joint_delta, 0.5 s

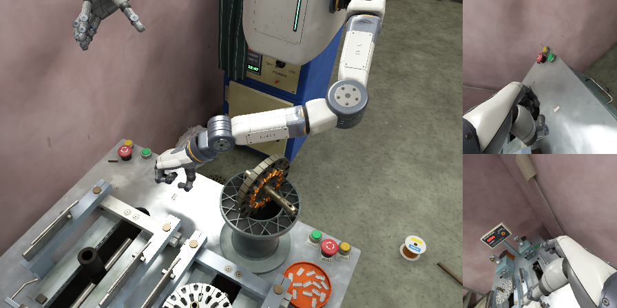R joints -30 77 49 141 -126 53 -59, 437 -227 386, 61 69 -39, 74 -67 -5, 96, tips 15 -12 123, 21 106 124, 4 106 125, -13 107 122, -28 104 102. L joints 66 17 -89 74 73 -37 -37, 509 -59 52, 34 3 -94, -6 100 0, 9, tips 18 -30 106, 18 -64 108, 6 -44 74, -10 -40 66, -22 -39 59. Torso joints 628. Camera 945 332 843, -58 -31 -76, -49 87 2

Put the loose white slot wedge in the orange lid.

L448454500400530544408501t500500500i500500500m500500500r500500499l500500500
